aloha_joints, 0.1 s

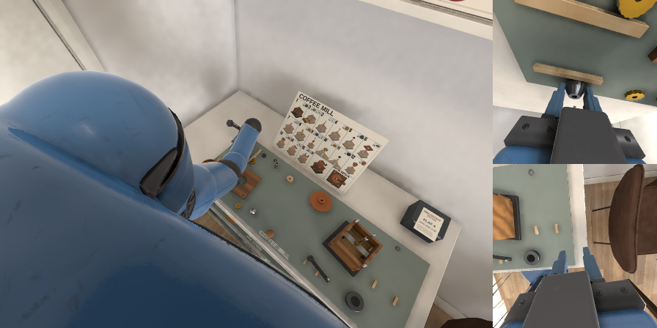R joints 40 -5 124 11 -108 -41, 367 -404 175, 25 2 -97, 9 -100 0, 32. L joints 25 29 49 -26 -69 -105, 541 536 34, -1 45 -89, -100 -4 0, 37. Torso joints 729. Base. Camera 82 48 882, 40 37 -84, 67 -74 0
[0.442, 0.512, 0.850, -0.461, -1.201, -1.840, 0.40, 0.697, -0.090, 2.167, 0.188, -1.887, -0.708, 0.34, 0.729, 0.000, 0.000, 0.000]

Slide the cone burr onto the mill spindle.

[0.441, 0.492, 0.928, -0.453, -1.252, -1.866, 0.33, 0.698, -0.090, 2.167, 0.188, -1.886, -0.708, 0.34, 0.730, 0.000, 0.000, 0.000]
